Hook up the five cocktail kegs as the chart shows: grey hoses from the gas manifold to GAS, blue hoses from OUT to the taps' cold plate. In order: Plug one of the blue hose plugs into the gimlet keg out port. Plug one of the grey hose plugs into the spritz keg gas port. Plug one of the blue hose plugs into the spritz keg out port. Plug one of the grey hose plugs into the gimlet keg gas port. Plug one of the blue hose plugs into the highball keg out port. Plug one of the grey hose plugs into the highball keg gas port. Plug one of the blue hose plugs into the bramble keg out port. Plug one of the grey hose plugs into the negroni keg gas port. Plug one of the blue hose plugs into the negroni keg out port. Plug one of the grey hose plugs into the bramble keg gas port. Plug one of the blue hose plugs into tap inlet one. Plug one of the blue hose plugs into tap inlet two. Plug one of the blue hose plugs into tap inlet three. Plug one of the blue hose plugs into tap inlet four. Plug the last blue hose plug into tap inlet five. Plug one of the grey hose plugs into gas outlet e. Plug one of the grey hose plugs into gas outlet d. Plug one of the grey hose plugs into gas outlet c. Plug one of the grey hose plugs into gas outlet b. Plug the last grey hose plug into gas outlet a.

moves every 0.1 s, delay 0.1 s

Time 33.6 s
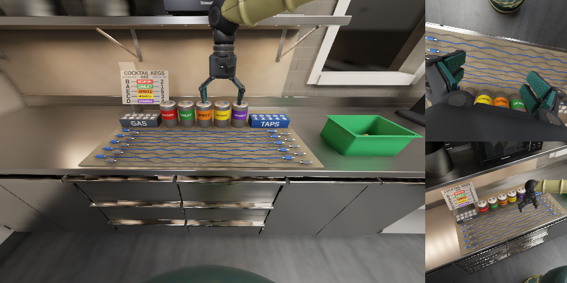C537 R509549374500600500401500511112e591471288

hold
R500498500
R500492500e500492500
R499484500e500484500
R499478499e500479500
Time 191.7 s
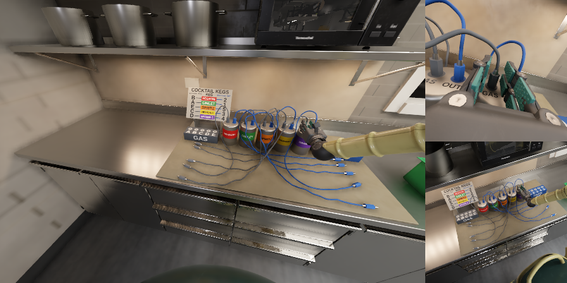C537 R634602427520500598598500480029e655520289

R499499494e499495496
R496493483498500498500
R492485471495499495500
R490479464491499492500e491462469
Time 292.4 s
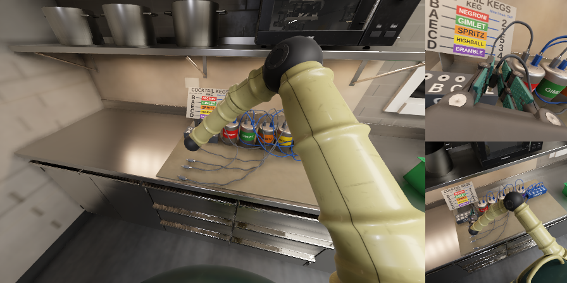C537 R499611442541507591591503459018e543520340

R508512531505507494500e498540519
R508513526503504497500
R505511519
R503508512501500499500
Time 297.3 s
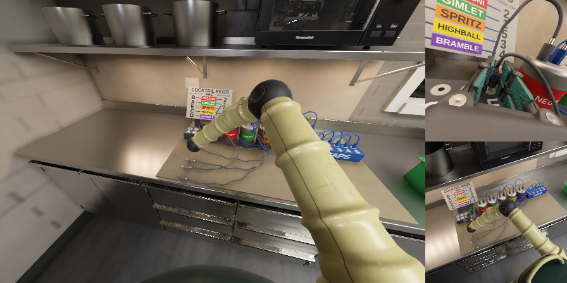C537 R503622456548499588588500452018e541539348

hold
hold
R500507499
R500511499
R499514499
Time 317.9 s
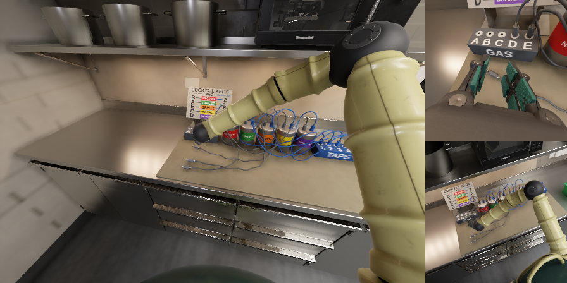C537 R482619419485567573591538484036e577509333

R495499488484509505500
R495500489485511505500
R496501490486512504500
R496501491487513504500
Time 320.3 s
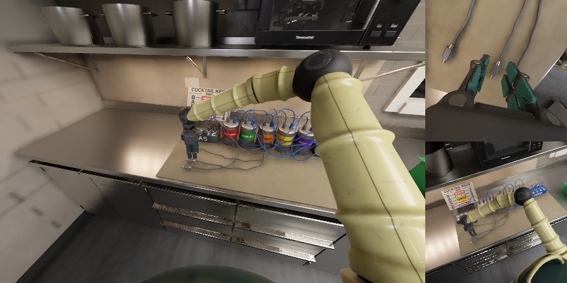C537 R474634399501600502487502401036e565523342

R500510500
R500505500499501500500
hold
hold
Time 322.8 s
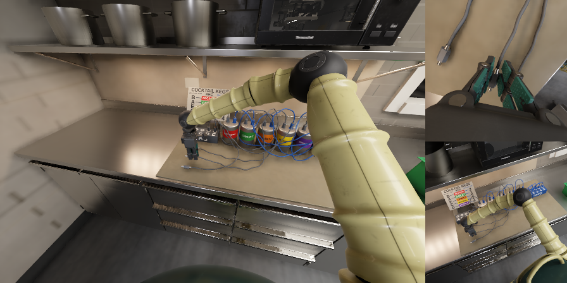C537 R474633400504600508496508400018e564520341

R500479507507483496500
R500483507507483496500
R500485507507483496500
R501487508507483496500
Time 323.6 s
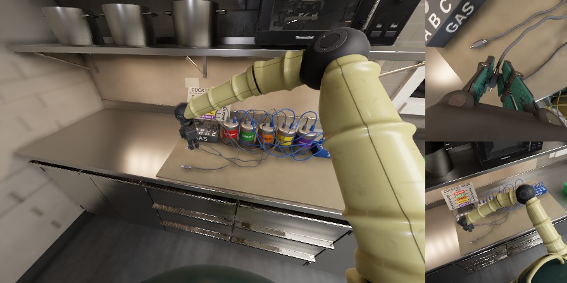C537 R474621407506595530547524415018e564512336

R500492508508483497500
R500493508508483497500
R500494509508483497500
R500494509509484497500
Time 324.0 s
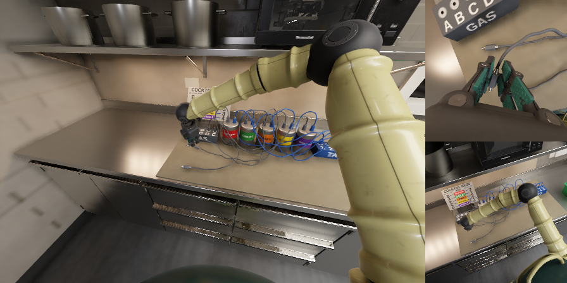C537 R474618410501591542568531433018e567510335

R500494508509484497500
R500494508510484497500
R500495509510484496500
R500495510511485496500
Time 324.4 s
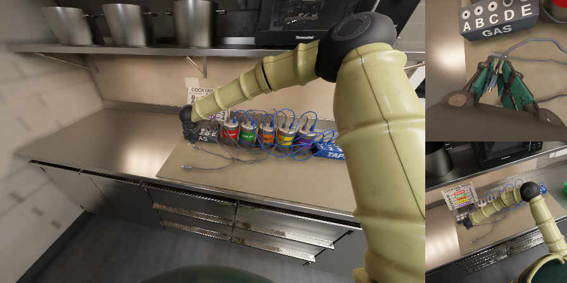C537 R474616414494584554583535456018e569507333

R500495511512486497500
R500495511514488497500
R501495511515489496500
R500496511516490495500
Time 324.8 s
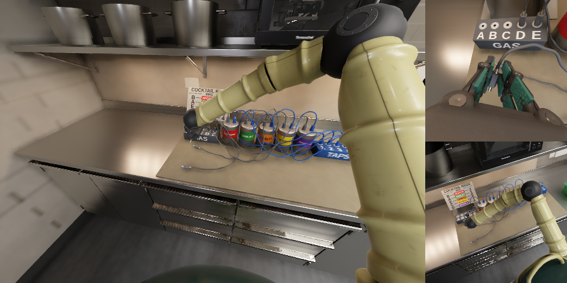C537 R474614419486573567591536479018e569505331

R500496513516492495500
R501496514517495494500
R501496514518497493500
R501496514518500493500
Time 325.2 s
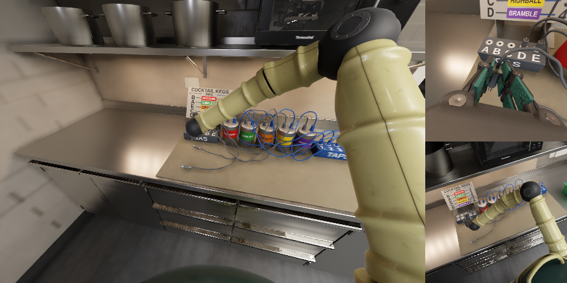C537 R475612425486555582595531496018e567507333

R501497515518502493500
R502498517517503492500
R503499518517505491500
R503499519516507491500e466510507
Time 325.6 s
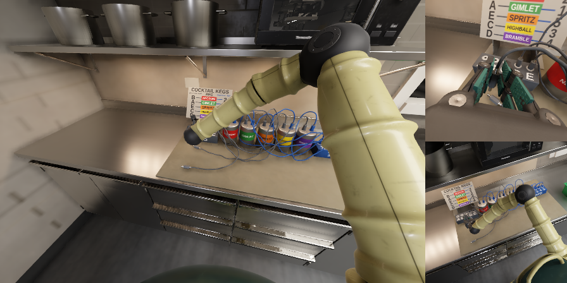C537 R475611432494534594598520499018e559512337

R504500520515508491500
R505501524515509490500
R506503528514510490500e474529514
R508505533512509491500e485538518
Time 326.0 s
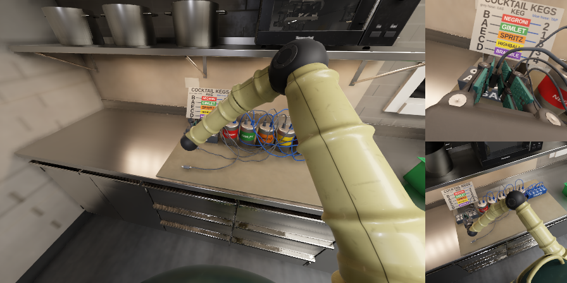C537 R477611443509513599599508490018e546520341

R509509535510509492500
R508512532508506494500
R506513526505504496500
R505511519
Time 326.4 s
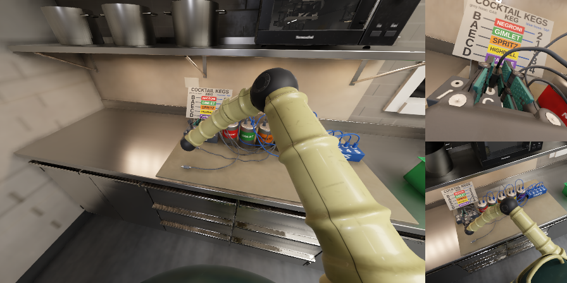C537 R480615456519500598598501481018e540534346

R505509513
R503504506
hold
hold
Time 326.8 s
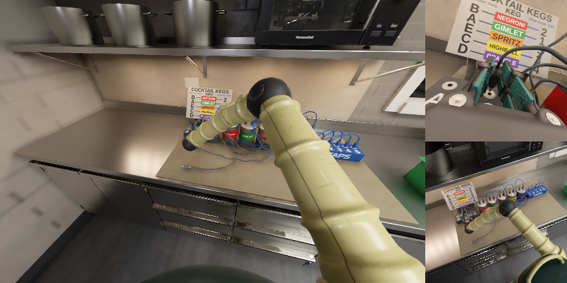C537 R481618460519500598598500481018e540537347

R500500500
R501500500
R501500500
hold
R501501500
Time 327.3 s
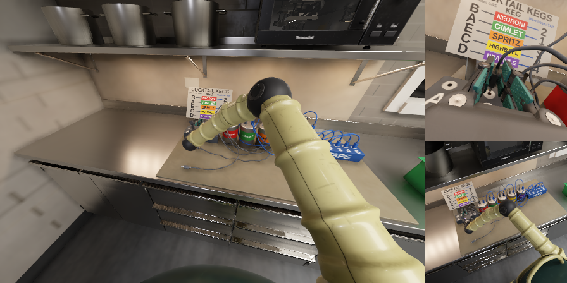C537 R481618460519500598598500481018e540537347

R502503501
R501504501
R501503501e504506503
R500503500e508508504
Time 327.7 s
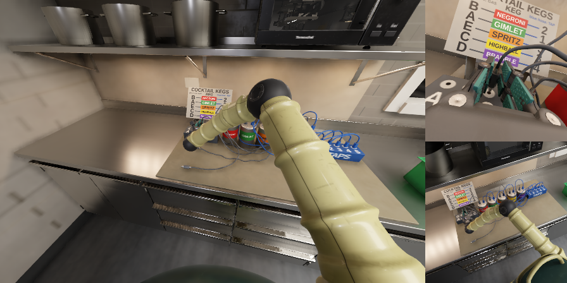C537 R482619460519500598598500481018e541539348

R500503500e510511505
R500504499e507509504
R500504500e503505502
R500504500e500505502
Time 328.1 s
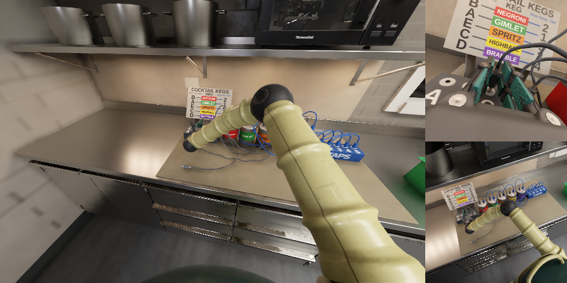C537 R482621460519500598598500481018e544542349

R500506499
R500508499
R500510499
R500513500
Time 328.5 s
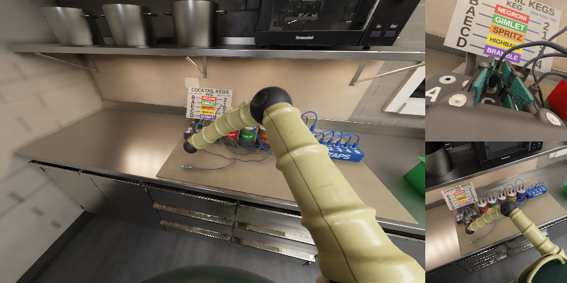C537 R482623460519499598598501481018e544545350

R500513500
R501514500
hold
R501509500498501500500
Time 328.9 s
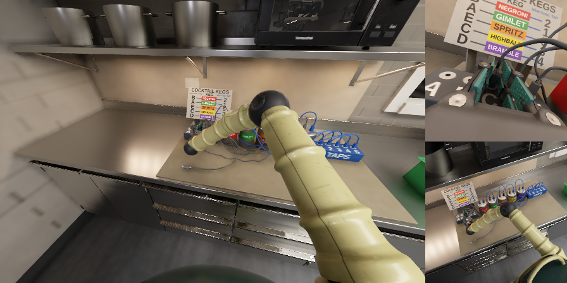C537 R482625460519498598598501481018e543547351

hold
hold
R501505500
R501501501
R501499501
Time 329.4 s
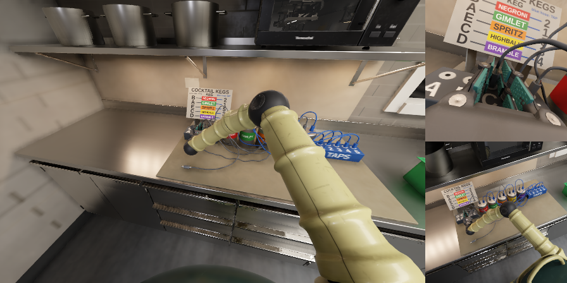C537 R482625460519498598598501481018e543546351

R501498500
R501497500
hold
hold
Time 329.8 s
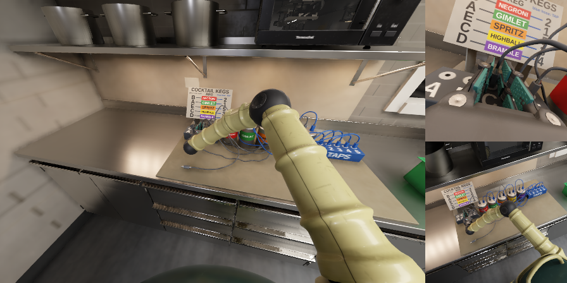C537 R482625460520500598598501480018e544546350

R500498500500500500511
hold
hold
hold
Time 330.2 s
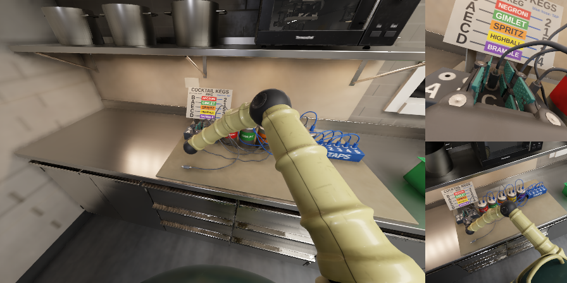C537 R482624460520500598598501480029e544546351

R499500493
R496499481
R493497468498497502500e504482495
R490496459496494504500
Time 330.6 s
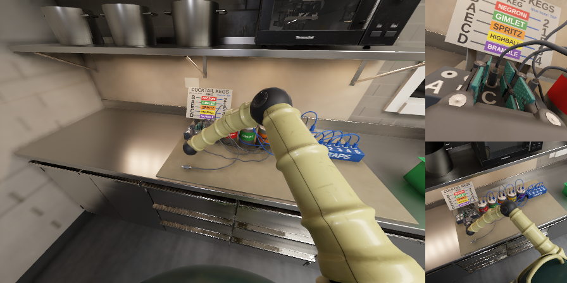C537 R481624455519500598598501481029e545542349

R491495458493491506500
R492496464490489508500
R494495472489488509500e534477492
R494495477488488509500e534479491
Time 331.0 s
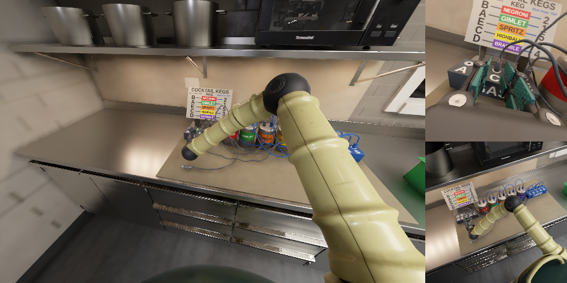C537 R477623438505513599599509494029e556531346

R494495479487489509500
R495495480486489509500
R496496482485490508500
R497497482484491508500
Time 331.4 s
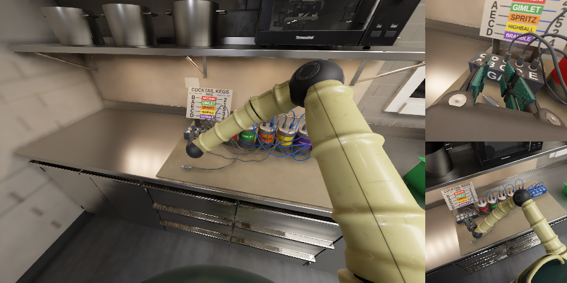C537 R475621429486531594597522507029e571525343

R496497482483492507500e525485489
R496496482483494507500e518481487
R496497482482496506507e510480487
R496498482481499505500
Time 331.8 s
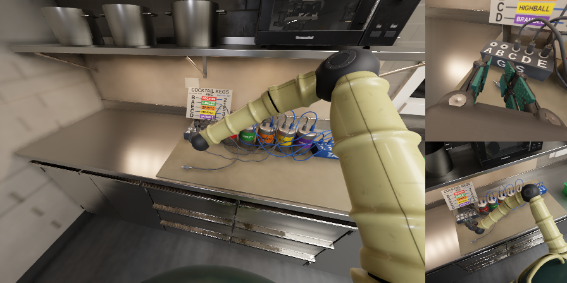C537 R474620422474550582594534509030e579518338

R496498483481502505500
R496498483481505504500
R497498484482507503500
R497499484483509502500
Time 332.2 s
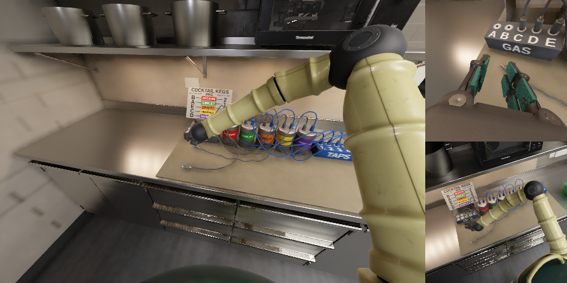C537 R473619414473569567591541495036e575508332

R498501485484511501500
R498501487486513501500
R498501488487514501500
R498501488487514501500
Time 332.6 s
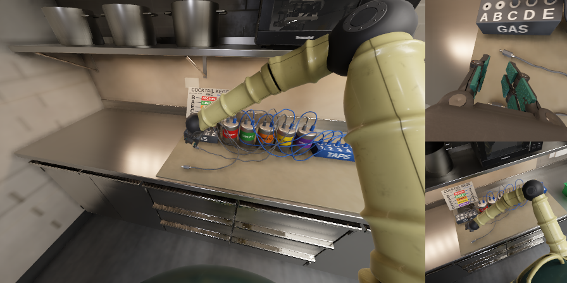C537 R472619408482582555587539471036e569504330

R499501489488515501500
R499502489489516501500
R498502490490516501500
R498503490490516501500
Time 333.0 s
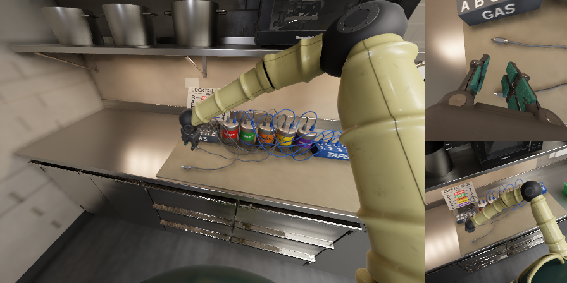C537 R471620403491590543577534445036e567505331

R499504489491516501500
R499503490491517501500
R499503490491517501500
R499504490492517501500
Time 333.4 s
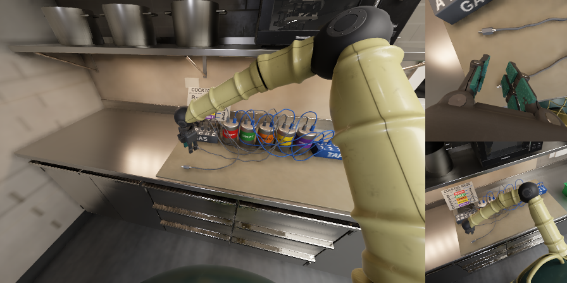C537 R471621399499595531560526424036e564507333

R498504490493517501500
R498505489493517502500
R498506489493517502500
R499507490493517502500
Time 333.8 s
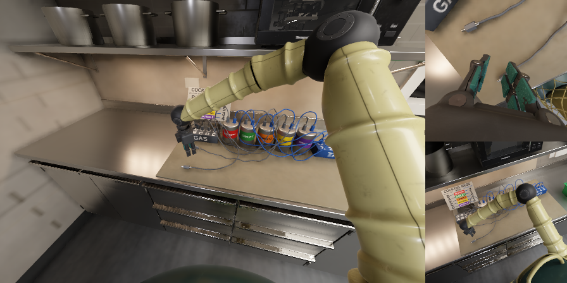C537 R470623394503598521537518409036e561508334

R499508490493518502500
R498509490493518503500
R498511490493517503500
R499513490494515503500
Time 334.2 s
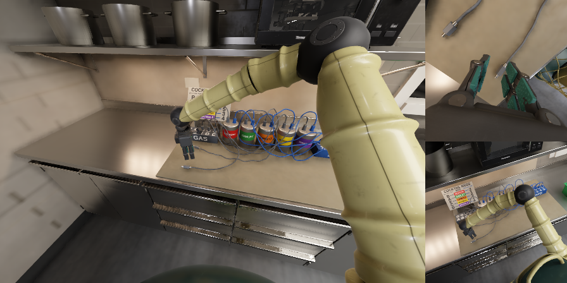C537 R470627390503599510511509401036e560510335

R499514492495513502500
R499514494495511502500
R499514496496509501500
R499514497498506501500
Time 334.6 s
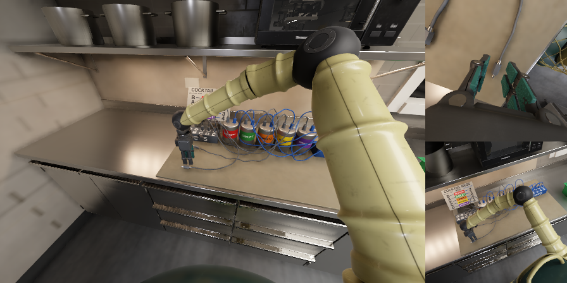C537 R469633387501600502492502400036e559514338

R499510498499503501500
hold
hold
hold
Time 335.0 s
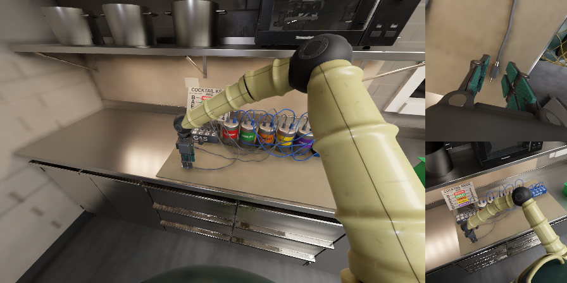C537 R469636386500600500488500401036e559515338

R501507500500499500493
R501514499500498500500
R501516499
R501514500
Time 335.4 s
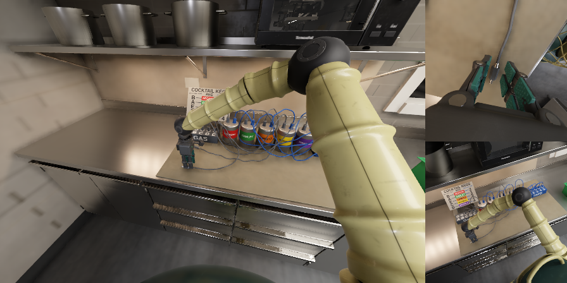C537 R469640386500600500490500401029e558517340

R500510500
R500507500
R500504500
hold
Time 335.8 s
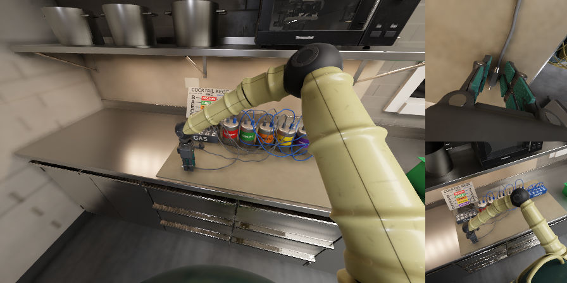C537 R470644386500600500490500401029e558519341

hold
R499499499500500500471
hold
R500500500
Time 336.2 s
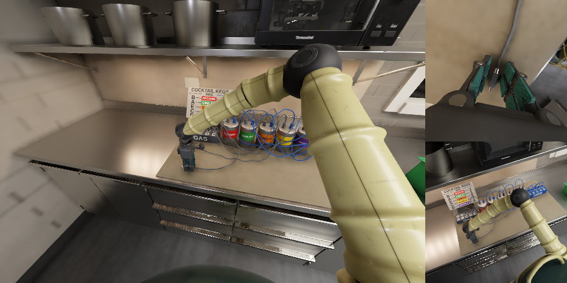C537 R469644386500600500490500401025e558519341

hold
hold
hold
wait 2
R500490501502496499500
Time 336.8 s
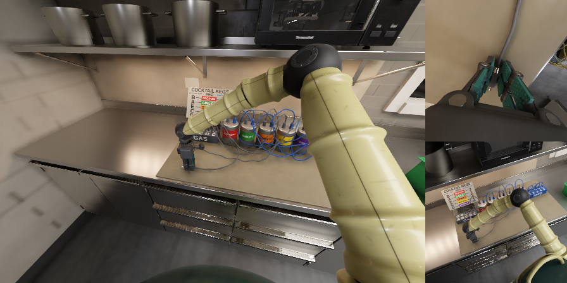C537 R470644386500600500490500401018e558519341

R500479502504492498500
R500473503505488497500
R500474504506485496500
R499477507506484496500
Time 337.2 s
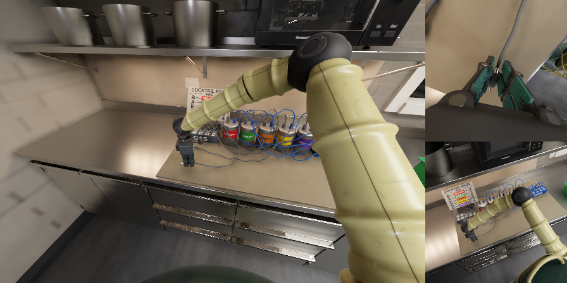C537 R470635388504600508507507401018e558513337

R499480508506483496500
R499483508507483497500
R499485509507483497500
R499487509507483497500
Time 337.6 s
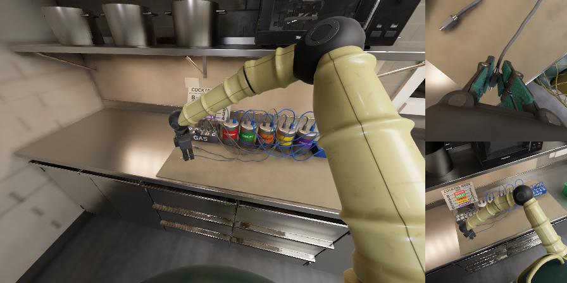C537 R469627391505598518532516407018e558508334

R499489510507483497500
R499490510507483497500
R499491510508483498500
R498492510508483498500
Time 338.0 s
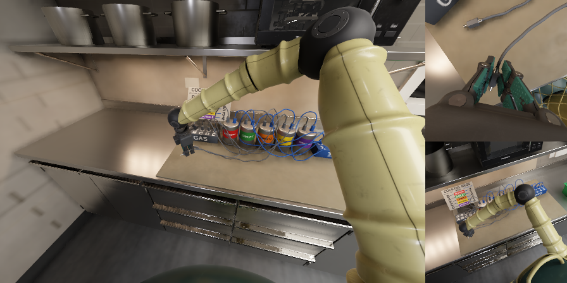C537 R469622395503595530555523420018e559505332

R498492510508483498500
R498493511508483499500
R499493511508483499500
R499494511508483499500
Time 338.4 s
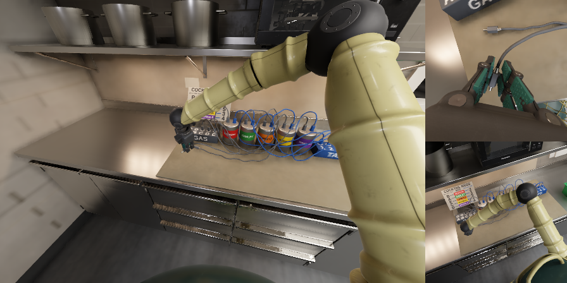C537 R468619400497591540574530440018e561504331

R498494512509483499500
R498494512510484499500
R498494512510484500500
R498494513511485500500
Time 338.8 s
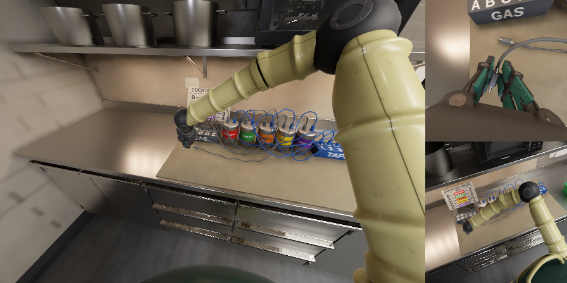C537 R467617405487585551587535464018e565503330

R498495515512486500500
R498495515513487500500
R498495515514488500500
R498494516516489499500
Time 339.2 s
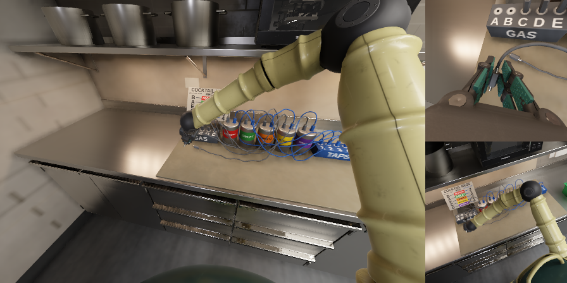C537 R466615412476575562591539489018e566502329

R498495518517491499500
R498495520518494498500
R498495520519497498500
R498495520519500497500
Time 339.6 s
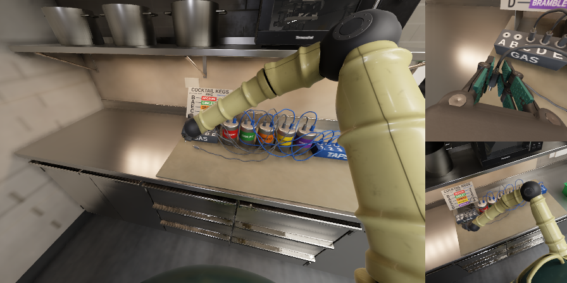C537 R465613420471558576593536508018e570509334

R499496520518503496500e490517512
R499497521518506494500
R500497521517508493500
R501498521516509493500
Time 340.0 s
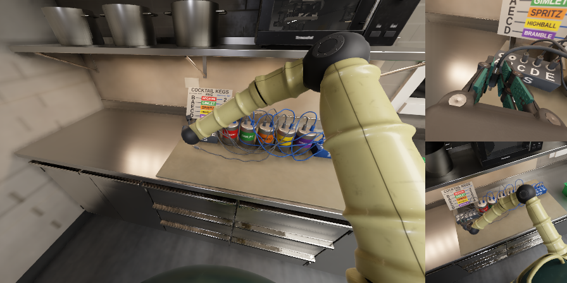C537 R465611429480538590596526510018e563515338

R502499521515510493500
R502500522514511492500
R502500524514511491500e459513505
R504502527513512491500
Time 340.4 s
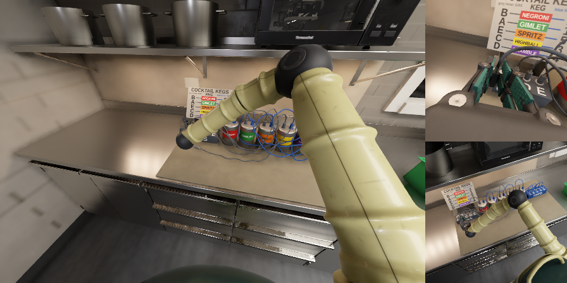C537 R466611439497520598599514501018e548521341

R505503529512513491500e470529511
R507506532510512491500e481538515
R509509535508511492500e484539514
R508512532506508494500e494542515
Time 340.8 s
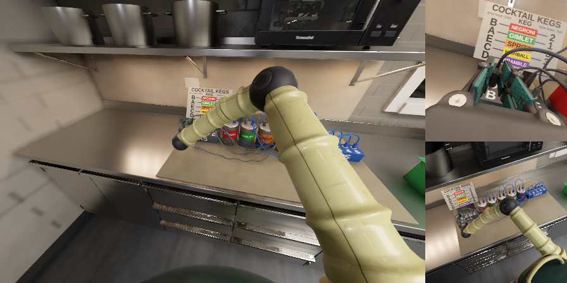C537 R468613453515504599599503485018e538534346

R506512526504505496500e501538513
R506511519
R505509512501501499500
R502505505
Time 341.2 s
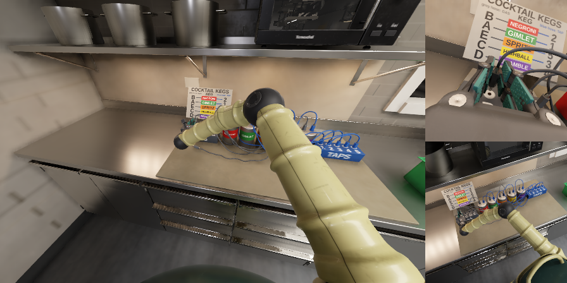C537 R470617461519500598598500481018e538546350

hold
hold
hold
R502502501
